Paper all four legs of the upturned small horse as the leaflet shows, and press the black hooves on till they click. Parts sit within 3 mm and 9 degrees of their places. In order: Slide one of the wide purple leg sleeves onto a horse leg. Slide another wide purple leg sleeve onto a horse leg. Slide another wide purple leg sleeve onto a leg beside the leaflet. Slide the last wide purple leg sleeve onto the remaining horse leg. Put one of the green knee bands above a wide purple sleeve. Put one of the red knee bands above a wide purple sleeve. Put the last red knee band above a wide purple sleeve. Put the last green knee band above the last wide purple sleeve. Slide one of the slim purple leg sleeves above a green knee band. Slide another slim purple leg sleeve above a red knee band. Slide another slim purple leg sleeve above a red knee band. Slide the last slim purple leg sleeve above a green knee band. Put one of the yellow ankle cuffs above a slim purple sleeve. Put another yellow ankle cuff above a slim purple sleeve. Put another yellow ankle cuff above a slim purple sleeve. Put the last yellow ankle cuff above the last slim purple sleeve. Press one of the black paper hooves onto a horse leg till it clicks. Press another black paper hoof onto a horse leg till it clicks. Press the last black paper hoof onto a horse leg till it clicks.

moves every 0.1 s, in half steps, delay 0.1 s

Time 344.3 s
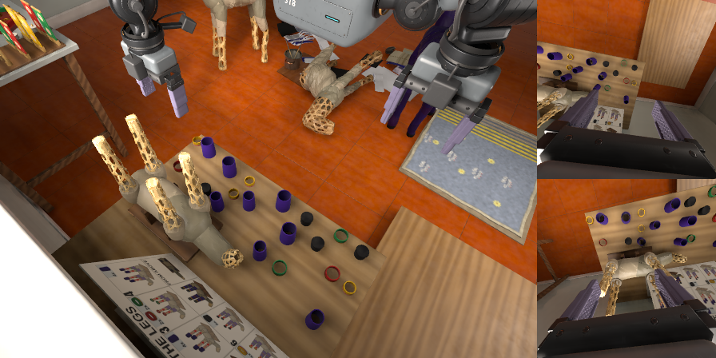C556 R448611374500600500579500439094e441531449 L563589336500600500579499439094e623513383

hold
B500505500
B500517500
B500532500
B500545499
B500553499
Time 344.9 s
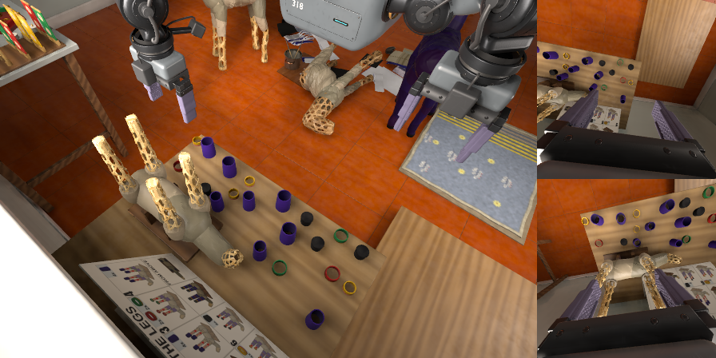C556 R460611365500600500579500439094e451531441 L575589326500600500579499438094e633513375

B500555499
B500550500
B500540500
B500526500
B500511499
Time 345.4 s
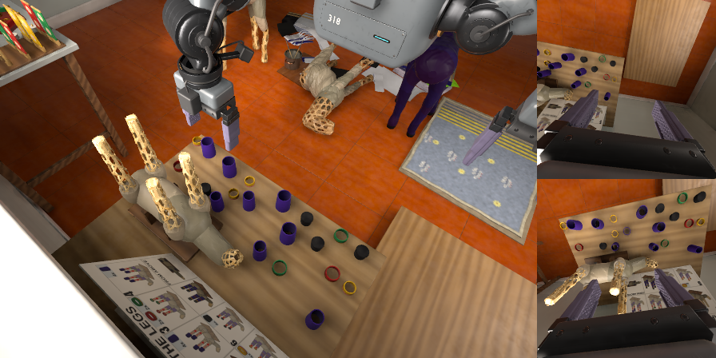C556 R477611352500600500579500439094e471531426 L593589313501600500579499438094e652513360

hold
hold
hold
hold
hold
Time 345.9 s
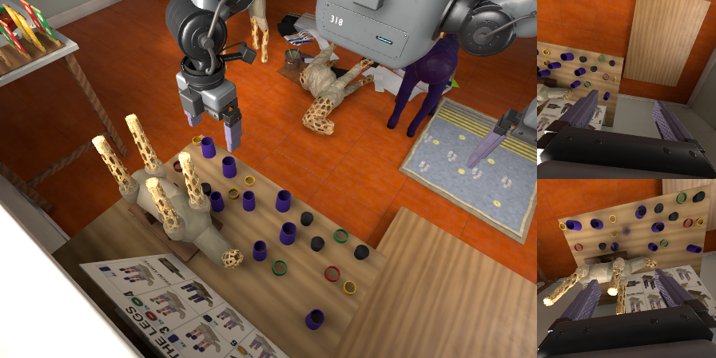C556 R477611352500600500579500439094e471531426 L592589313500600500579499438094e652513360

hold
R504512502497500490468 L500502496496506502468
R510528505493500478500 L500506492492514506500
R519546515486500463500 L499512490487526515500
R527556523477498449500 L501516488483538521500
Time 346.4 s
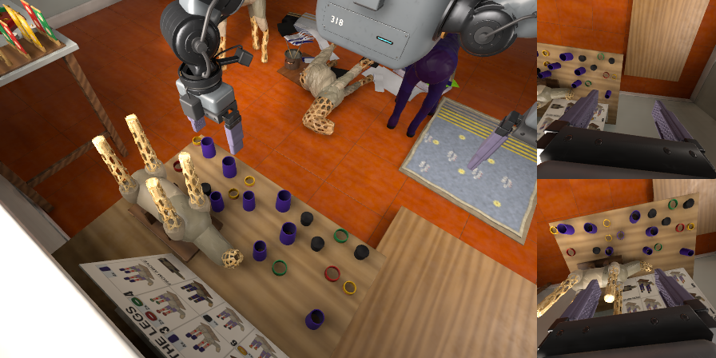C556 R479617353516599495578484439084e461538432 L592590311494600494571500430090e658516360

R530550533469498441500 L502520492481542525500
R528536539461496440500e400604629 L500522496481544529500
R521522549453494448500e421602646 L498522502482544531500
R511508556446492461500e446594655 L496522506482542531500e582610504
R501500558441490477500e470574654 L492522508479540529500e565588519
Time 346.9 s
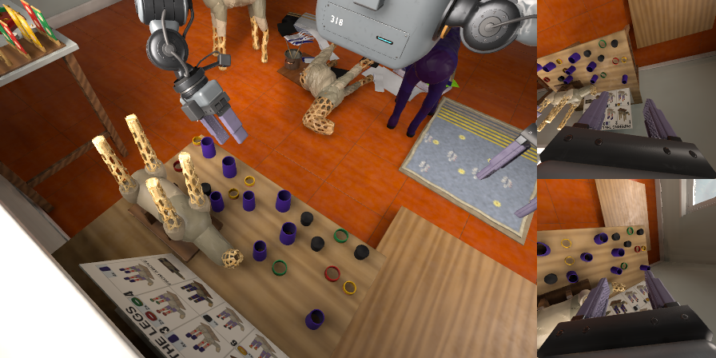C556 R485626365559572464560431461062e437564467 L592596311463592485537500407062e681540361

R495498558437490491500e489558643 L488520509479538529500e550548544
R491500559438488507500 L486518507477536529500e543526556
R491506557439486521500 L486522509473538529500e537528554
R491508551442484533500 L480524509469538530500e530528545
R492512544446484541500 L476524505467536530500
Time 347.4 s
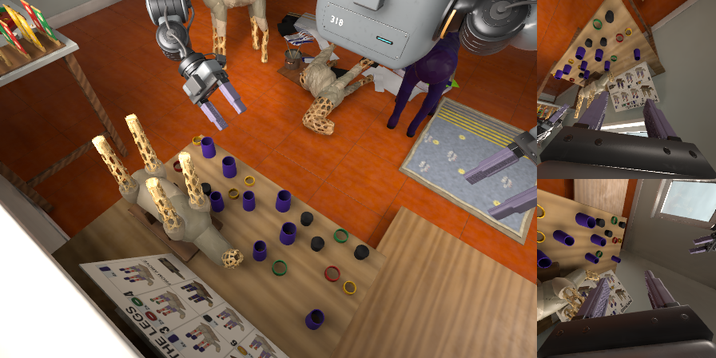C556 R482627382559548435573433516062e438575500 L587602313431571485500479402062e692550373

R494516538450482547500 L472528503465534528500
R494520534455480552500 L472532503461534526500
R496524530459480554500 L466536506457532522500
R495526526463478556500 L462542504455530518500
R495528522465476558500 L458548504453530514500
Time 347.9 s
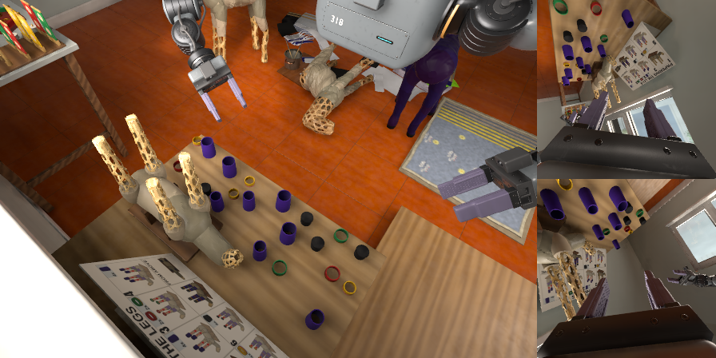C556 R481633390550547427586483547062e443579514 L579611314415551486481445419062e694556373

R497526520467476560500 L454552506450528511500
R499530520471474560500 L450558509448528507500
R497532518473472561500 L448564511448526503500
R497534514475472561500 L447566513448526499500
R499532514477470561500 L447566517450526497500
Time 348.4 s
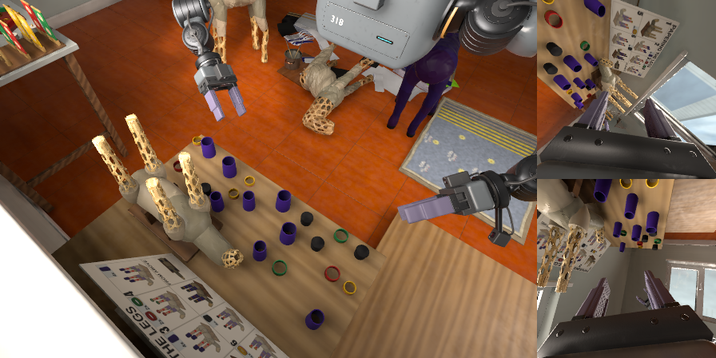C556 R480641394540551424564543564062e445580519 L565627317409540488467414461062e689567358

R499534514479468561500 L447568519452528494500
R497534512479466559500 L447566523452528492500
R497536510481466559500 L449566523449526491500
R497538510481466559500 L449566527449528489500
R499538510483464559500 L449564527451530486500
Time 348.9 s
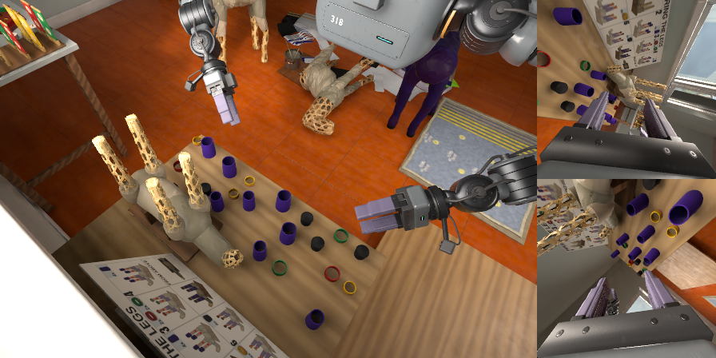C556 R480651398533557425507578563062e445581519 L550646323410543493457411514062e679583345

R496538508485462559500 L451562529451530486500
R494538506485460559500e491500488 L453562526451530488500
R496540506485460557500e491500484 L453560528453530488500
R496540504485460557500e491502482 L455556526453530486500
R496544504485458557500 L457552526453532486500
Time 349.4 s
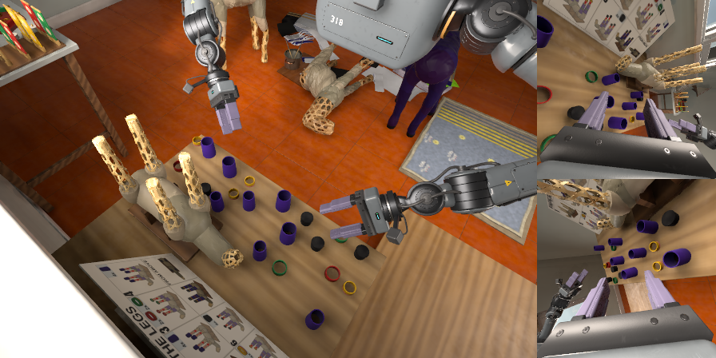C556 R479662400528563428444572541062e443582515 L537663330414551497458434563062e666598337

R494542500485458557500 L459552526453532488500
R494544500487458557500 L459550524453532488500e447532479
R490546499487458557500e493518480 L461546524453534486500
R490548497485458557500 L461544522453534486500
R488546495485462553500 L465542522457532488500
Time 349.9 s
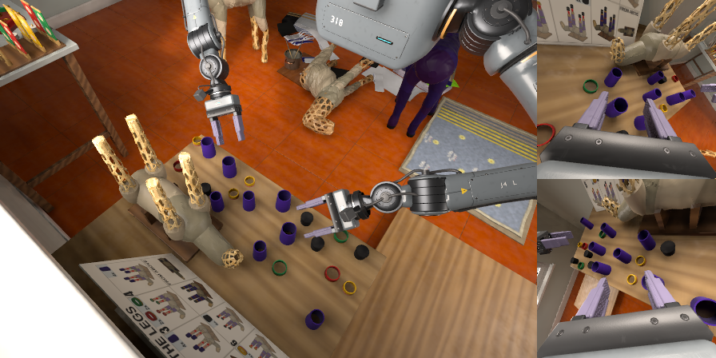C556 R476674399521566428405532502062e441586509 L526676337421561498478474594062e652607331

R486544493486464549500 L467536520459530490500
R486536493490472541500 L475528511468522492500
R490524495491484528500 L482516507480514495500
R496514496495492514500 L492508504490508497500
hold
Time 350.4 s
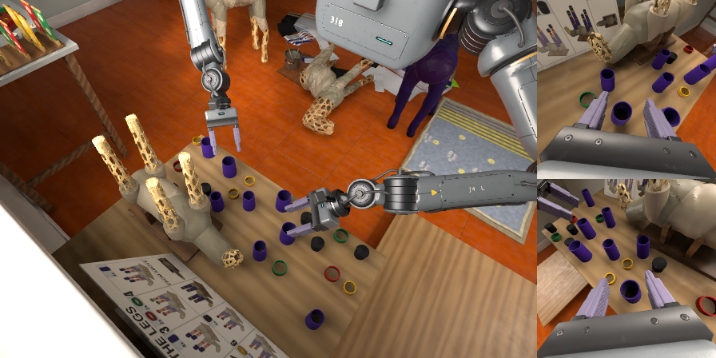C556 R474683398516566426402500478062e440590504 L519683340425566497496500600062e643612330

hold
hold
hold
R502516498 L500518498
R502534494 L498536496
R502544496 L500544496
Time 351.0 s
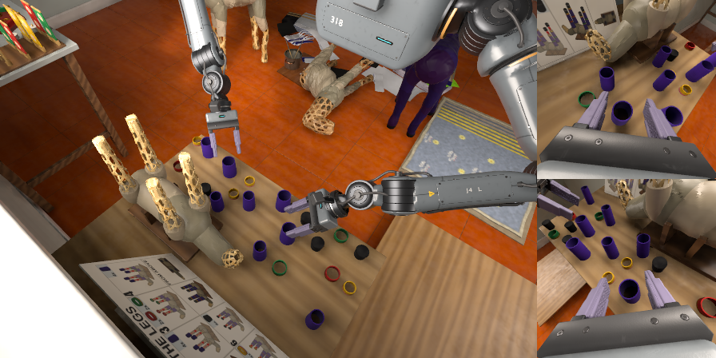C556 R474688397516566426402500479062e439592502 L519688339425566497496500600062e642613330

R500544498 L500542498
R502534500 L500534500
R500518502 L500520500
R498506500 L500508500
L500502500
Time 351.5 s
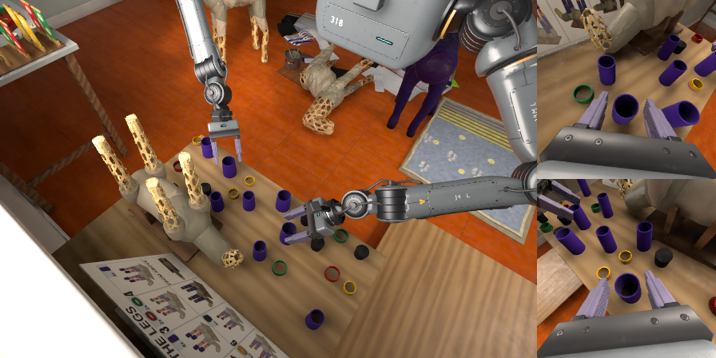C556 R474694397516566426402500479062e439595498 L519694339425566497496500600062e640617331

R500502500
R500502500500500500479 L500500500500500500479
R500500500
hold
hold
hold
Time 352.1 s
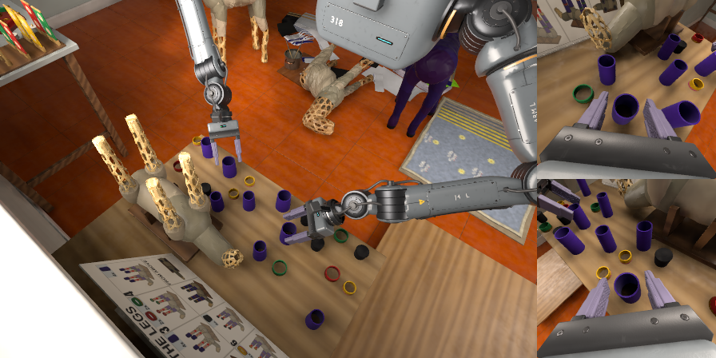C556 R474694397516566426402500479061e439596498 L519694339425566497496500600062e640617331

hold
hold
hold
hold
hold
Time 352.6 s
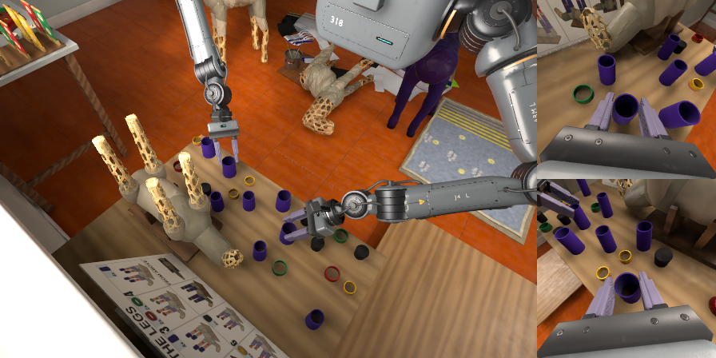C556 R474694397516566426402500479043e439596498 L519694339425566497496500600043e640617331

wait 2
R498488498 L496488502
R492472496 L488472505
R484448491 L478448505
R477426487 L468426510
R471414483500498500500 L462414508
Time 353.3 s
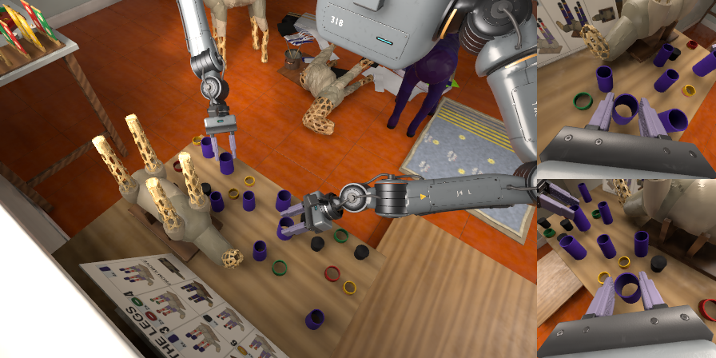C556 R471683395516566426402500479043e439590503 L515683341425566497496500600043e639614329

R471410483 L458410508500502500500
R471408481500498500500 L456408506e463466478
R471408481500498500500 L456410504500502500500e459464478
R471408481500496500500 L456410502502504500500e453464480
R471408481 L456410502
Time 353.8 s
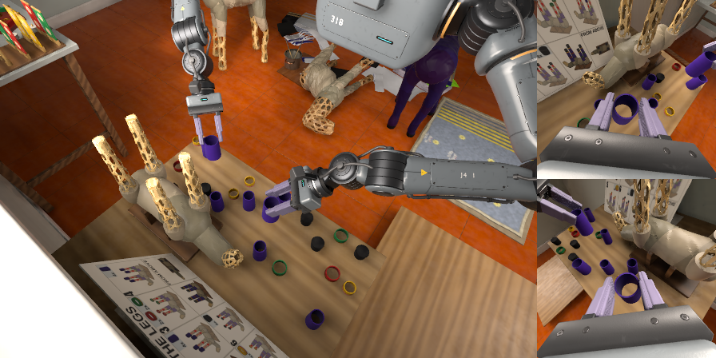C556 R463658390518565427403500476043e441581510 L503658342424565499498500600043e629605324

R471408481500498500500 L456408500500504500500
R473410483500496500500 L456410500
R473408483 L456410500500502498500
R469408484500498500500 L456410502500504498500
R465410484500496500500 L454410502
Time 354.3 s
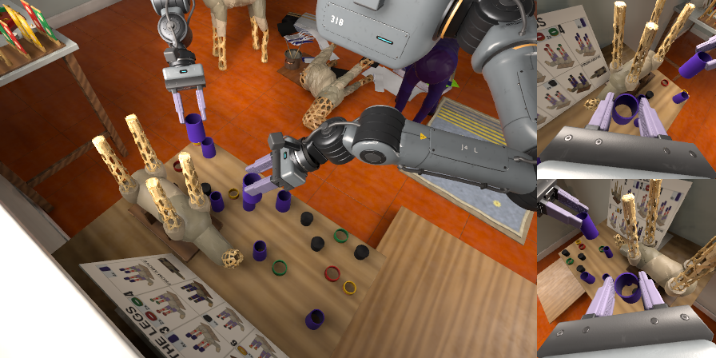C556 R454630385520565427403500474043e441576511 L490631342425566501501500600043e614594320

R463412484 L452412506500502500500
R457416482500498500500e495474480 L446414509500502500500
R449420481500498500500e495468472 L440418511500504500500
R437432475500496500500 L433428515
R429446474 L425440518
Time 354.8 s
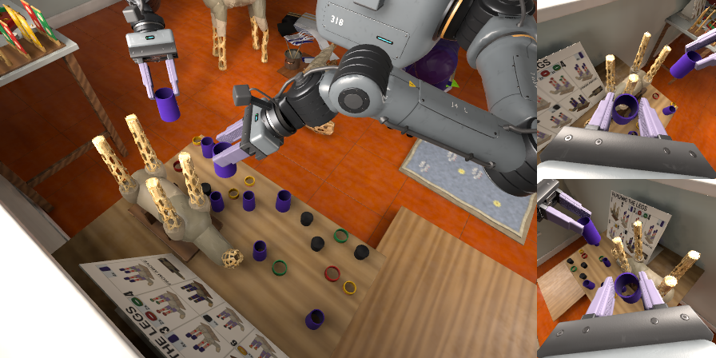C556 R439609379522565428404500471043e440569505 L473609345425566503504500600043e596582321

R426464472 L421460518
R431482473 L425480518500502500500
R447494481 L445496513
R467500488 L466502508
R486502495500500502500 L486504503
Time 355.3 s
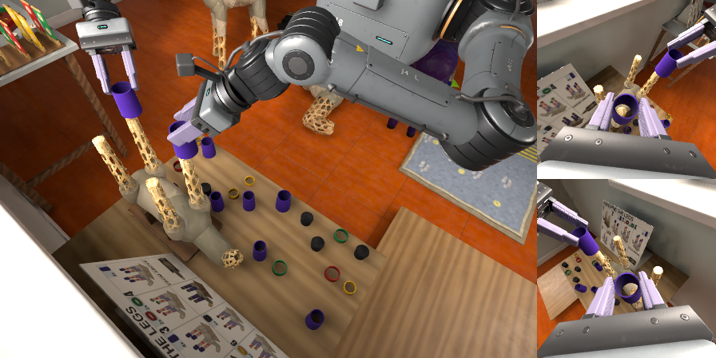C556 R426605374522565428404500471043e437565496 L458605349425566504505499600043e579576327

hold
R500500500500500500500 L500500500
hold
hold
R500506498 L500506500
R498512498 L500512498
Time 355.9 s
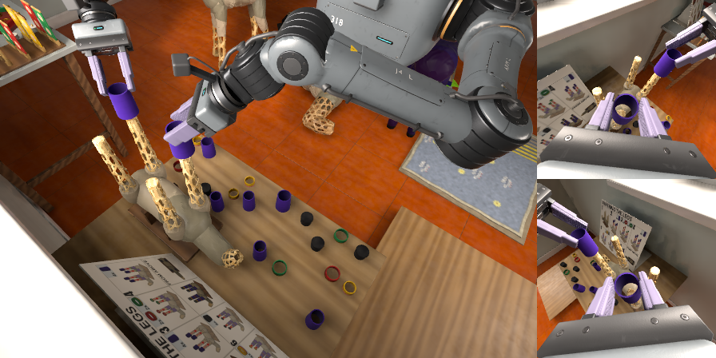C556 R425606374522566428404500470043e437565495 L458606349425566504504499600043e579577327

R498522498 L500522498
R500534500 L500534500
R500554500 L500554500
R500574500 L500572500
R500590502 L500590500
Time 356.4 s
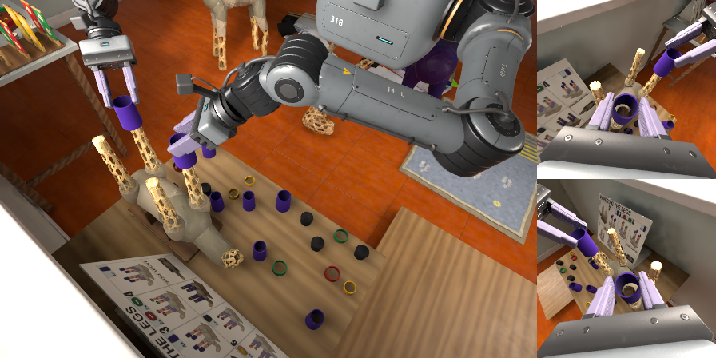C556 R425618374522566428405500470043e437569495 L458618348425566504504499600043e580584327

R500600502 L500600500
R500602500e496524494 L502604500
R502604500 L502604500e512550505
R500596500 L500596500e508544508
R498588500 L500586500e505542510
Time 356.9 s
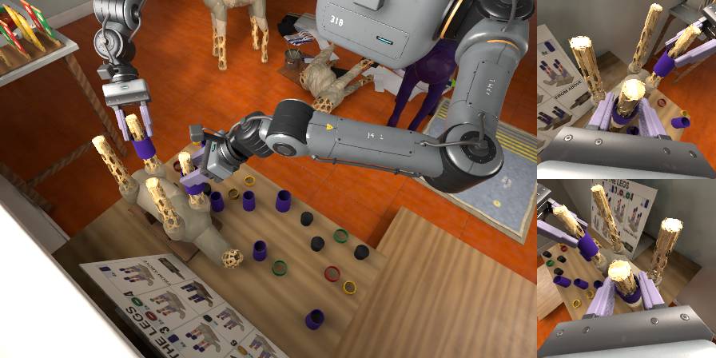C556 R425645374522566428405500470043e436577492 L458645348425566504504499600043e583598328

R500564500 L500564502500500502500e504532508
R500538500 L500538500e502516504
R500522500 L500522498e502510502
R500514500500500500514 L500514500500500500514e500508502
Le500504502
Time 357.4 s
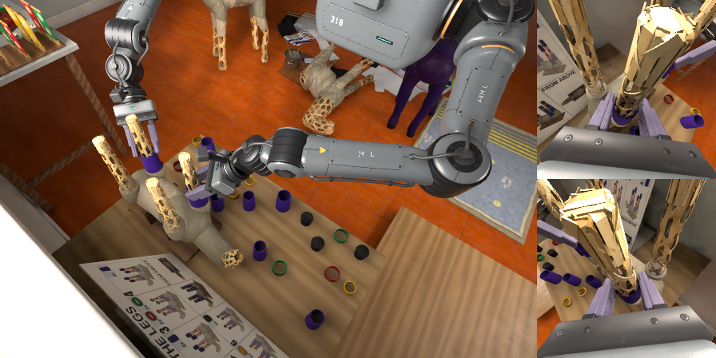C556 R425656374523565428405500470043e436581490 L458657349424565504504500600043e583603329

hold
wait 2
R500500500
hold
hold
R497500512500500500505 L514500499498500500505
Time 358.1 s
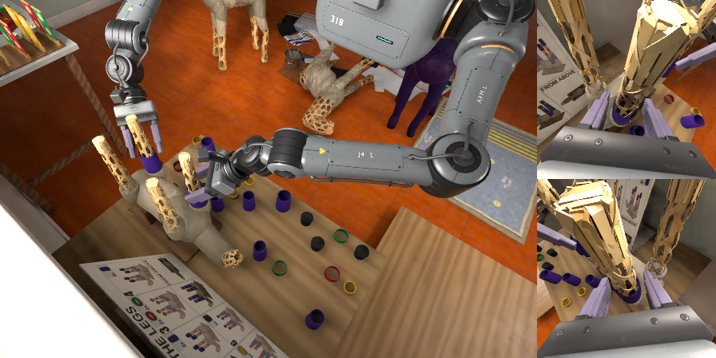C556 R425656374522566428405500470057e436581490 L458657349424565504504500600057e583603329

R493500526 L530500498
R501506550 L556506503
R509514568 L577514510
R524526577 L587524518500502500500
R536534574500498498500 L589532523
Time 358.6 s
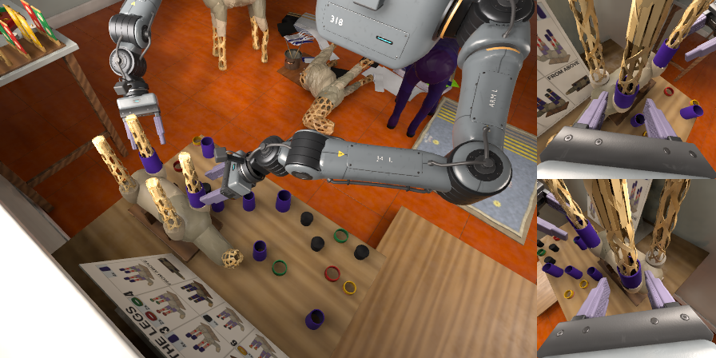C556 R425658386522566428405500470062e438581503 L471658350424565503505501600062e598605325

R544538568500496498500 L588538528500504500500
R549540564500494500500 L586540530500506500500
R553540561500494500500 L584542532500506500500
R557542557500494500500 L584544532502506500500
R559548553500494500500 L582546534502506500500
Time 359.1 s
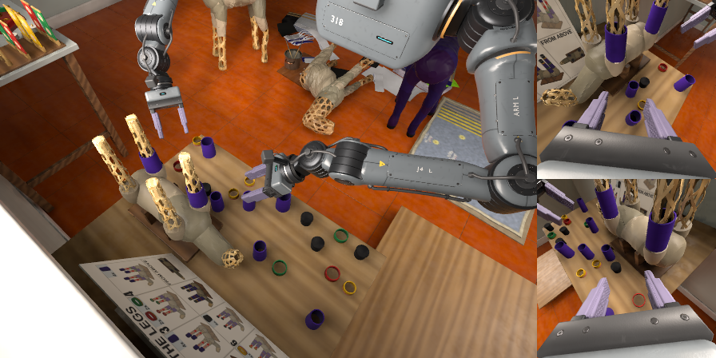C556 R438669404525566429406500466062e444583516 L495669358425565506509501600062e619610325

R558550547500494500500 L578548532500506500500
R552550541500494500500 L570550529
R544546534 L561548523500504500500
R531534524 L543538516
R519520515500498498500 L524524509
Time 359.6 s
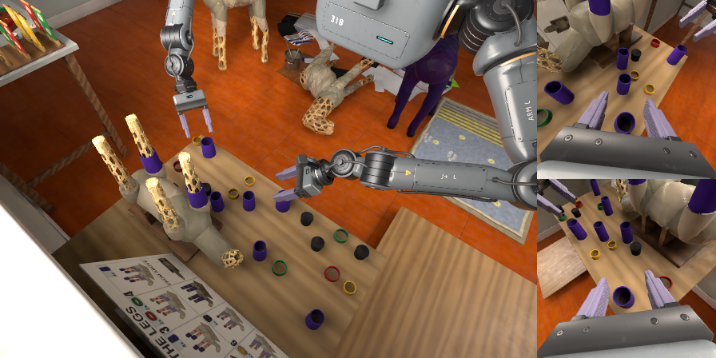C556 R453683416528566430407500462062e446585520 L515683366425566510513500599062e634614329

R506510506
R500504500500500500500
R500500500 L500500498
hold
R500502500 L500504500
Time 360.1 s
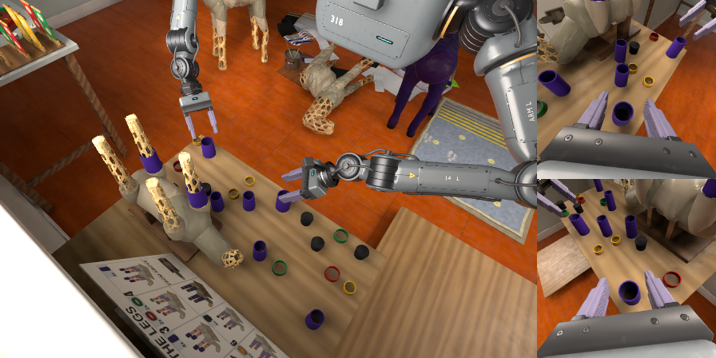C556 R454684417529565430407500462062e446585520 L517684367425565510513500599062e635615329

R500516500 L498516500
R502530502 L500530500
R502538502500500502500 L500538500
R500538502 L500538500
R500528500 L500530500e492508502
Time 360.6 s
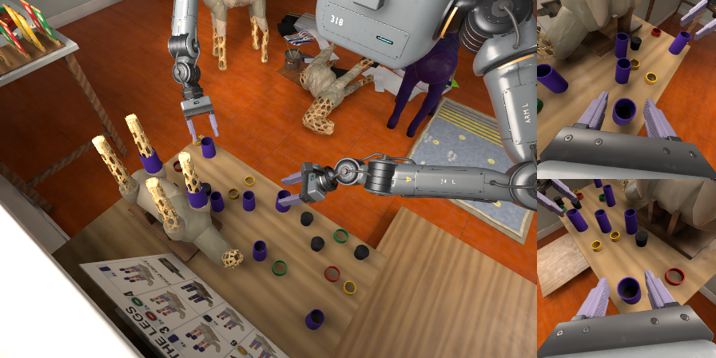C556 R455691417529566430408500462062e444588516 L517691367425566510513500599062e634618331

R500516500 L500518500
R498508500 L500506498
hold
hold
R502500500500500500479 L500500500500500500478
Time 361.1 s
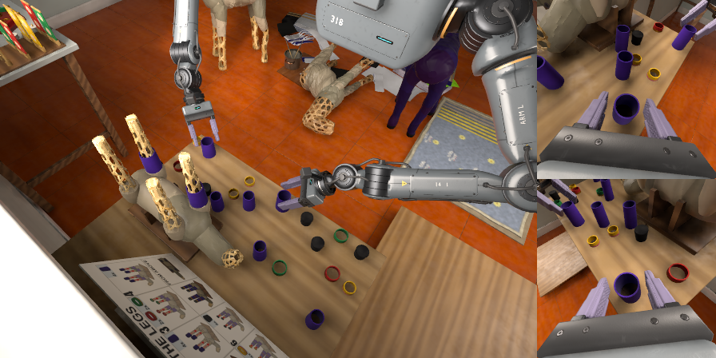C556 R454694417529566430408500462062e444589514 L517694366425565510513500599062e633619331

hold
R500500500
hold
hold
hold
hold
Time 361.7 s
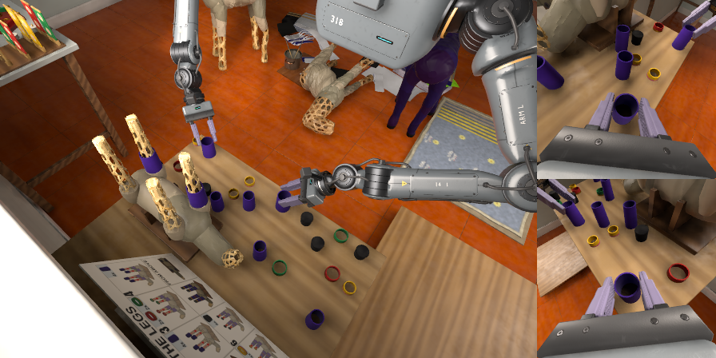C556 R454694417529566430408500462043e444589514 L517694366425565510513500599043e633619331

hold
R498488492 L494490496
R497472484 L486474491502500500500
R494450470500498498500 L473452481
R492432458 L463434476500502500500
R491418448500496500500 L457422472500504500500
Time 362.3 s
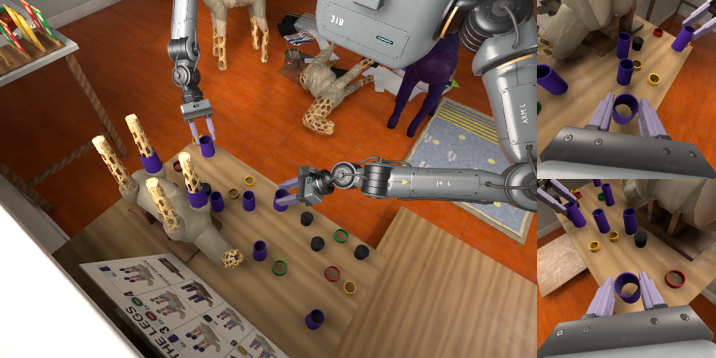C556 R453684411530565430408500461043e444586515 L511685363425565511514500599043e631615328

R491414446e492478490 L454416468500504500500
R493414444500496500500 L454416468500506498500
R493416444500494500500 L454416468500506498500
R493416444500492500500 L454416468500506500500
R491416442500492500500 L456416470500508500500
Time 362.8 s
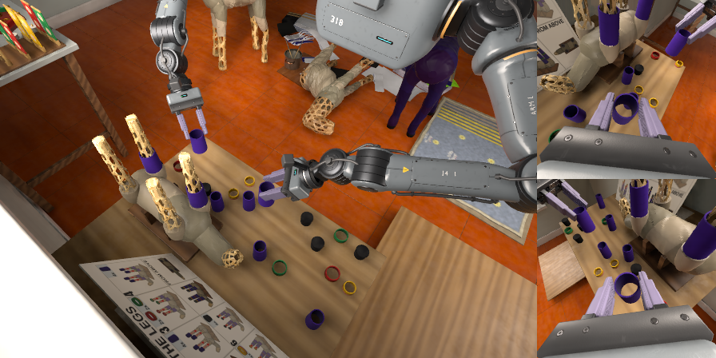C556 R451660396533565432410500457043e442581511 L499661354426565514519500598043e622604322

R489416444500492500500 L456416470500508500500e463446484
R487416445500492500500 L454416470500508500500e457450488
R483418443500492500500 L455416472500508500500e458456492
R481418445500492500500 L453416474500508500500e456454494
R479418445500492500500 L451418474500508500500
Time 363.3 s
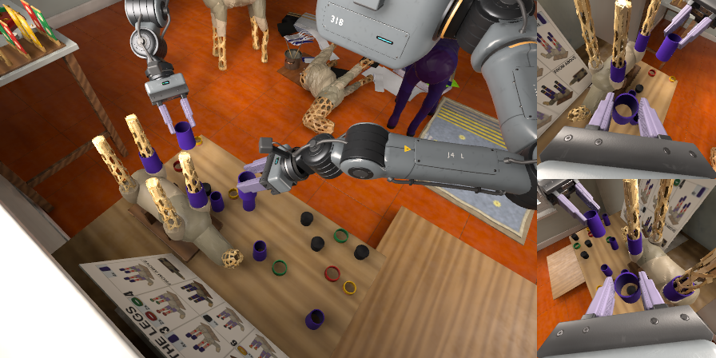C556 R448640382537566434413500451043e438575500 L488640347427565520526500597043e611590319

R475418445500492500500 L449418475500508500500
R469420447500492500500 L445420475500508500500
R461422448500492500500 L441422475500508500500
R452428452500492500500 L437428475498506500500
R444430455500494500500 L431434475498506500500
